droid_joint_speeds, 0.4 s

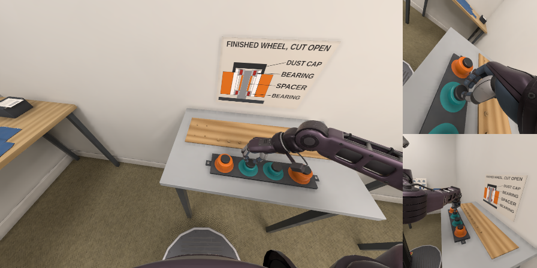R joints 70 77 -78 127 94 -50 -20, 384 -183 929, 1 2 -100, 42 91 2, 14, tips 13 26 105, 20 52 105, 6 53 105, -8 34 55, -18 33 50. Torso joints 643. Base. Camera 128 -2 1362, 66 1 -75, 1 -100 0

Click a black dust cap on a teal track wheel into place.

[0.00, -0.01, -0.01, -0.01, -0.01, -0.02, 0.01, 0.82, 0.000, 0.000, 0.000, 0.000, 0.000, 0.000, 0.000, 0.000, 0.000, 0.000, 0.000, 0.000, 0.000, 0.000, 0.000, 0.000, 0.000, 0.000, 0.000]
